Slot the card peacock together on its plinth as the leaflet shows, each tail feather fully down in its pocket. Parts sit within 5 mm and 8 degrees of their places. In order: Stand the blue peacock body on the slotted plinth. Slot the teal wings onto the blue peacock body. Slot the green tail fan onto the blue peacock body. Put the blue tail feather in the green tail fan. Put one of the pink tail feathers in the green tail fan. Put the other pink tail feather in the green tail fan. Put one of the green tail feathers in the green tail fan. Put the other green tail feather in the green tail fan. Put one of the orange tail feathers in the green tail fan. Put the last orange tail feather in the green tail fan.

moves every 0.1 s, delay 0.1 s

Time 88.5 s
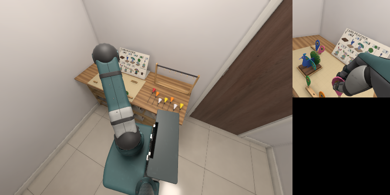C555 R427670426462592510517497598000t515540625i522551626m504554626e461556340 E422554

hold
hold
R506498488499500500500
R511496476499500499500
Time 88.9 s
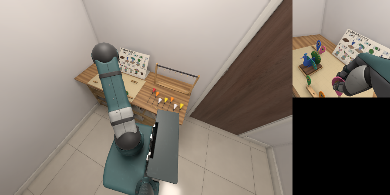C555 R427669425462592508516498599000t515540625i522551626m504554626e462555338 E422554

R514495470
R513497471499499499500
R508499482499499499500
hold
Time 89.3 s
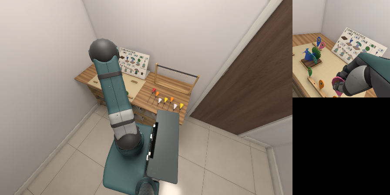C555 R432668414464593508516498599000t515540625i522551626m504554626e464549333 E422554

hold
hold
R500499500500500500500
hold
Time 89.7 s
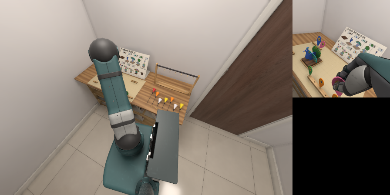C555 R432668413464593507516498599000t515540625i522551626m504554626e464548332 E422554

R500500500 B504500498
B511500495
B519500491
B527500487
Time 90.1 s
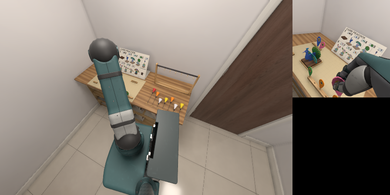C555 R432668413464593507516498599000t515540625i522551626m504554626e464548332 E422554

B535499484
B543499481
B549499479
R500500501 B555499477
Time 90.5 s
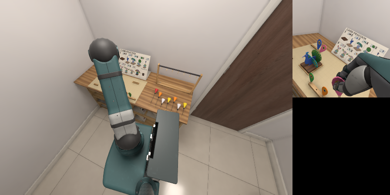C555 R432668413464593507516498599000t515540625i522551626m504554626e466548331 E422554

Rt502514495m501495497 B559499474
B564498471
B568498469
B571498470
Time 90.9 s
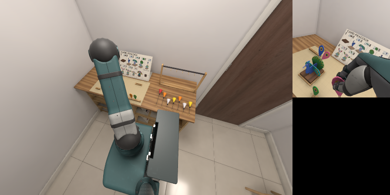C555 R432668413464593507516498599000t515540625i522551626m504553625e467548331 E422554

B572498470
B573498468
B573498467
B572498468
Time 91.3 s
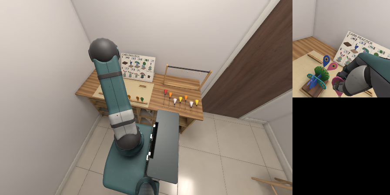C555 R432668413464593507516498599000t515540625i522551626m504553625e467548331 E422554

B570498469
B568498470
B563498472
B558498475
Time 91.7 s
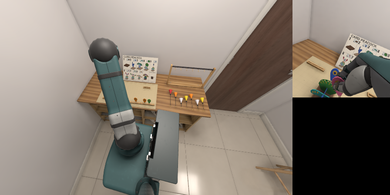C555 R433668413464593507516498599000t515540625i522551626m504553625e467548331 E422554

B553499478
B547499480
B540499482
R501500499 B534499485
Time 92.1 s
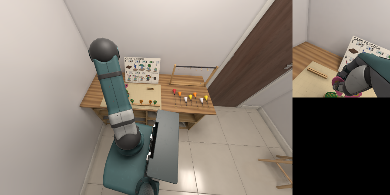C555 R433668413464593507516498599000t515540625i522551626m504553625e467548331 E422554

B526499490
B518499493
B509500497
hold
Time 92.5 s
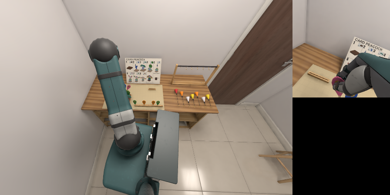C555 R433668413464593507516498599000t515540625i522551626m504553625e465548331 E422554

hold
hold
Rt503514495i498489495m500496498
hold
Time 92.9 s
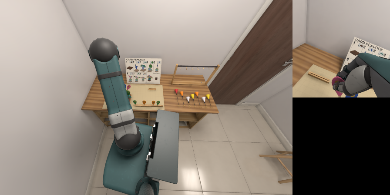C555 R433668413464593507516498599000t515540625i522551626m504553625e464548332 E422554

hold
R501509505500500499500
R501519510
R501524513500499498500
